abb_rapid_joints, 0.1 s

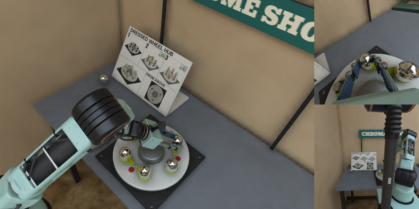R joints 29 43 38 125 49 -51 140, 609 -79 88, 69 -36 -63, -46 -89 0, 44. Torso joints 396. Base. Camera 113 -403 951, 50 45 -74, 71 -70 6
MoveAbsJ [29.2,42.8,37.5,124.7,49.2,-51.3,140.2], vmax, fine, tool0;
g_MoveTo 44.3;
Set_torso [396.2];
Set_base [0.0,0.0,0.0];

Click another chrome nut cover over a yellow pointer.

MoveAbsJ [29.1,42.6,37.6,124.8,49.5,-51.2,140.1], vmax, fine, tool0;
g_MoveTo 68.5;
